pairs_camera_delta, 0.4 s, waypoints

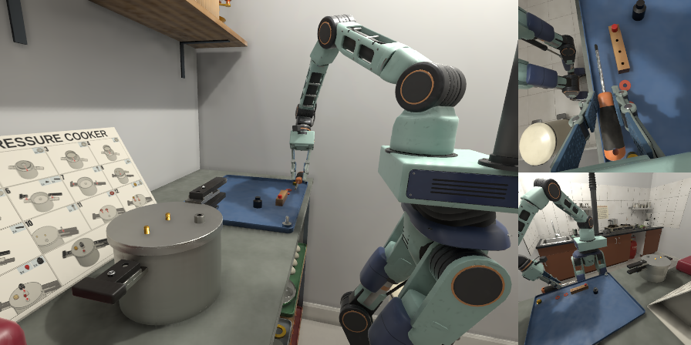R 155 14 1048, -12 95 -30, -98 -6 20, 26. Base. Camera 1124, 2 -97 -23

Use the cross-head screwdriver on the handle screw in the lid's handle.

position x=-4 y=+19 z=-1 rotation rx=+0.1 ry=+0.5 rz=+0.1 grip=-26
